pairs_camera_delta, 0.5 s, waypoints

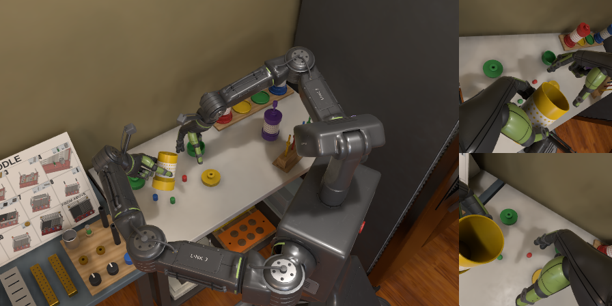R -129 5 1484, -2 90 43, -64 -34 69, 96, tips 15 -9 124, 24 102 125, 6 103 126, -10 40 66, -21 39 59. L -196 54 1402, 84 36 40, 35 22 -91, 51, tips 14 -14 125, 23 -79 125, 5 -81 125, -10 -42 56, -22 -41 51. Base. Camera 2148, 5 -66 -75

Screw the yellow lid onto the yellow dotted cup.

R: position x=+44 y=+40 z=+92 rotation rx=+16.7 ry=-26.5 rz=-17.9 thumb thumb_x=+0 thumb_y=+0 thumb_z=+0 index index_x=+0 index_y=+0 index_z=+1 middle middle_x=+0 middle_y=+0 middle_z=+0 ring ring_x=+0 ring_y=+0 ring_z=-1 little little_x=+0 little_y=+0 little_z=+0 | L: position x=+0 y=+0 z=+0 grip=-14 thumb thumb_x=+8 thumb_y=-60 thumb_z=-30 index index_x=-3 index_y=+33 index_z=-9 middle middle_x=+0 middle_y=+31 middle_z=-11 ring ring_x=+0 ring_y=+0 ring_z=+0 little little_x=+0 little_y=+0 little_z=+0 | base forward=+0 left=+0 turn_left=+0.0
